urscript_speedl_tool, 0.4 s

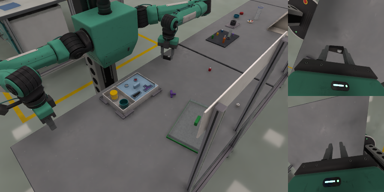R -360 565 422, 0 100 0, -70 0 71, 23. L 121 654 978, 0 100 1, 93 0 -36, 48. Base. Camera 749, -2 71 70, 100 3 0

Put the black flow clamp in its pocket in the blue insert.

speedl(in_tool([0.000, 0.000, 0.000, 0.00, 0.00, 0.00]), a=5) # right
rq_move(201) # right
speedl(in_tool([-0.189, -0.039, -0.002, 0.00, -0.01, 1.21]), a=5) # left
rq_move(149) # left
set_base([0.000, 0.000, 0.000])
